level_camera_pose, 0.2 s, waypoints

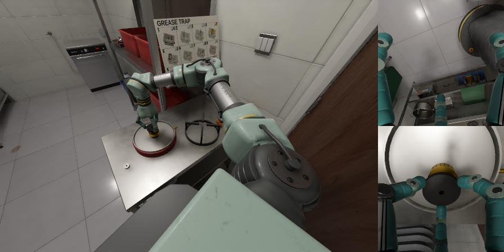R -199 479 481, 0 100 0, 99 0 13, 54, tips 0 -34 146, 30 18 146, -31 18 146. L -501 328 -62, 0 100 0, 69 0 73, 142, tips 0 82 147, 71 -41 147, -71 -41 147. Base. Head -47 45. Camera 599, 0 70 71, 100 0 0
R450620370500600500599500513054t500500500i500500500m500500500 L375582234500600500569500573142t500500500i500500500m500500500 B500500500 E500500

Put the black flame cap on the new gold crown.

R450623370500600500599500513039t500513496i484491495m516491495
